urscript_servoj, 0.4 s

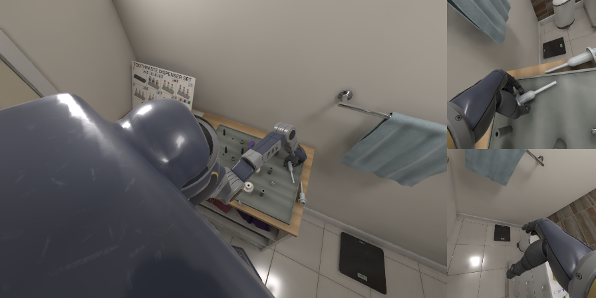R joints 50 34 -13 117 35 -115 -17, 412 -361 289, 0 0 -100, 100 9 0, 96, tips 15 -12 123, 21 106 124, 4 106 125, -13 107 122, -28 104 102. L joints 17 28 -7 65 25 -70 -43, 566 242 30, -10 4 -99, -87 49 10, 19, tips 16 -24 125, 15 -70 126, 7 -44 75, -10 -40 66, -21 -39 60. Torso joints 667. Base. Head 58 53. Camera 73 62 720, 31 50 -80, 85 -53 0
servoj([0.8786, 0.5960, -0.2350, 2.0430, 0.6138, -2.0117, -0.2943]) # right
rq_move(0) # right
set_thumb([0.015, -0.012, 0.123]) # right
set_index([0.021, 0.106, 0.124]) # right
set_middle([0.004, 0.106, 0.125]) # right
set_ring([-0.013, 0.107, 0.122]) # right
set_little([-0.028, 0.104, 0.102]) # right
servoj([0.2982, 0.4940, -0.1278, 1.1299, 0.4286, -1.2148, -0.7455]) # left
rq_move(206) # left
set_thumb([0.016, -0.024, 0.125]) # left
set_index([0.015, -0.070, 0.126]) # left
set_middle([0.007, -0.044, 0.075]) # left
set_ring([-0.010, -0.040, 0.066]) # left
set_little([-0.021, -0.039, 0.060]) # left
set_torso([0.667])
set_base([0.000, 0.000, 0.0000])
set_head([1.0105, 0.9330])

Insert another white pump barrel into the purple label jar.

servoj([0.2988, 0.4950, -0.1276, 1.1264, 0.4291, -1.2130, -0.7484]) # left
rq_move(234) # left
set_thumb([0.015, -0.031, 0.125]) # left
set_index([0.015, -0.062, 0.126]) # left
set_middle([0.007, -0.044, 0.074]) # left
set_ring([-0.010, -0.040, 0.065]) # left
set_little([-0.021, -0.039, 0.059]) # left
set_base([0.000, 0.000, -0.0001])
set_head([1.0090, 0.9328])
